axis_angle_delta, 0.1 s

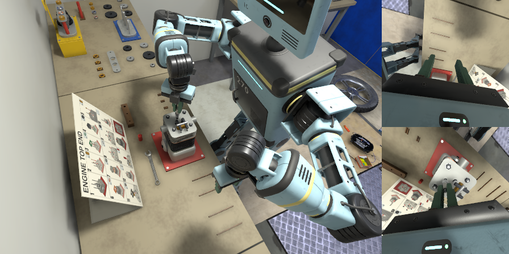R 421 -20 252, -1 0 -100, -74 67 0, 9. L 401 330 278, 0 0 -100, 100 1 0, 50. Base. Camera 653 502 920, -30 -51 -81, -91 40 8

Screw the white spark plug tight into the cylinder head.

right position: 0.0 0.0 -0.5; gripper: 0.0
left position: 0.0 0.0 0.0
base: 0.0 0.0 0.0
